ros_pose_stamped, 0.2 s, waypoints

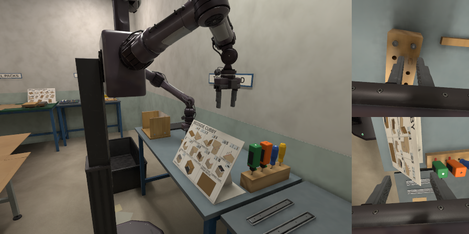R 447 -290 411, 0 0 -100, 100 0 0, 70. L 530 205 63, -1 0 -100, 100 0 -1, 22. Base. Camera -90 -929 556, 40 88 -24, 91 -41 0
right_pose: {position: {x: 0.4465, y: -0.2902, z: 0.4113}, orientation: {x: -0.709, y: -0.706, z: 0.000, w: 0.002}}
right_gripper: {position: 0.0700}
left_pose: {position: {x: 0.5297, y: 0.2048, z: 0.0634}, orientation: {x: -0.707, y: -0.707, z: 0.002, w: 0.002}}
left_gripper: {position: 0.0220}
base: {forward: 0.0000, left: 0.0000, turn_left: 0.000}

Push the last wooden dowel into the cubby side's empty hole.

right_pose: {position: {x: 0.4467, y: -0.2902, z: 0.4112}, orientation: {x: -0.709, y: -0.706, z: 0.001, w: 0.002}}
left_pose: {position: {x: 0.5298, y: 0.2047, z: 0.0636}, orientation: {x: -0.707, y: -0.707, z: 0.002, w: 0.002}}
left_gripper: {position: 0.0000}
base: {forward: 0.0000, left: -0.0001, turn_left: 0.000}
